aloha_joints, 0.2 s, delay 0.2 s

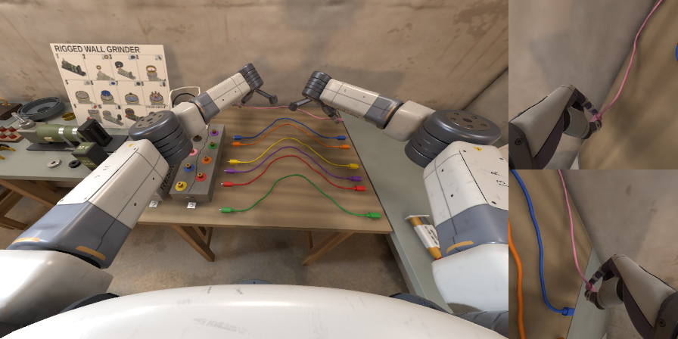R joints 86 30 -91 69 35 -92 42, 707 -328 60, -17 -62 -77, 96 -28 2, 4, tips 15 33 124, 16 59 125, 7 44 64, -10 43 57, -22 41 52. L joints 82 -1 -76 38 30 -60 25, 818 54 62, 26 41 -87, -95 28 -15, 4, tips 15 -33 125, 16 -59 126, 7 -45 64, -10 -43 57, -22 -41 52. Torso joints 620. Base. Head 0 52. Camera 125 0 465, 62 0 -78, 0 -100 0
[1.430, -0.024, -1.327, 0.660, 0.521, -1.056, 0.442, 0.04, 0.015, -0.033, 0.125, 0.016, -0.059, 0.126, 0.007, -0.045, 0.064, -0.010, -0.043, 0.057, -0.022, -0.041, 0.052, 1.504, 0.515, -1.584, 1.196, 0.614, -1.603, 0.741, 0.04, 0.015, 0.033, 0.124, 0.016, 0.059, 0.125, 0.007, 0.044, 0.064, -0.010, 0.043, 0.057, -0.022, 0.041, 0.052, 0.620, 0.000, 0.000, 0.000, 0.000, 0.901]

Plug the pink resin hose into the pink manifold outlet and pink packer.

[1.422, -0.029, -1.325, 0.651, 0.512, -1.047, 0.443, 0.00, 0.016, -0.040, 0.123, 0.017, -0.053, 0.124, 0.007, -0.045, 0.064, -0.011, -0.043, 0.057, -0.021, -0.040, 0.052, 1.490, 0.513, -1.576, 1.192, 0.602, -1.600, 0.742, 0.00, 0.016, 0.039, 0.123, 0.017, 0.053, 0.123, 0.007, 0.044, 0.065, -0.011, 0.043, 0.057, -0.021, 0.042, 0.052, 0.659, 0.000, 0.000, 0.000, -0.002, 0.900]
